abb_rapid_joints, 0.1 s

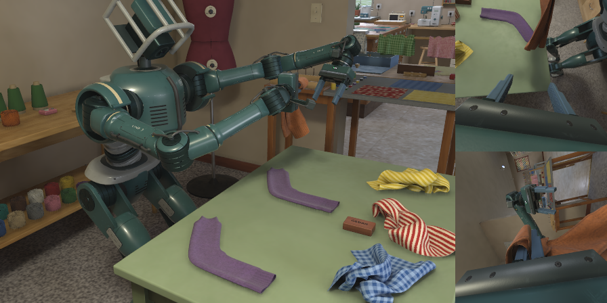R joints 80 9 -66 77 -42 33 31, 490 196 1074, -5 100 4, 1 4 -100, 4. L joints 103 49 -82 47 -56 115 -93, 512 364 996, -16 -59 -79, -97 26 0, 72. Torso joints 244. Base. Camera 1035 -1054 1362, -51 78 -35, 84 54 -2
T_ROB_R: MoveAbsJ [80.0,9.0,-66.4,77.2,-41.7,33.0,31.3], vmax, fine, tool0;
T_ROB_R: g_MoveTo 3.9;
T_ROB_L: MoveAbsJ [102.7,49.4,-82.5,46.8,-56.1,115.5,-92.8], vmax, fine, tool0;
T_ROB_L: g_MoveTo 72.1;
Set_torso [244.5];
Set_base [0.0,0.0,0.0];

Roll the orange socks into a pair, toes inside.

T_ROB_R: MoveAbsJ [80.3,9.5,-65.8,78.2,-45.0,33.0,25.4], vmax, fine, tool0;
T_ROB_R: g_MoveTo 0.1;
T_ROB_L: MoveAbsJ [102.1,49.4,-81.9,47.1,-54.7,115.7,-92.3], vmax, fine, tool0;
Set_base [-0.1,-0.1,0.0];
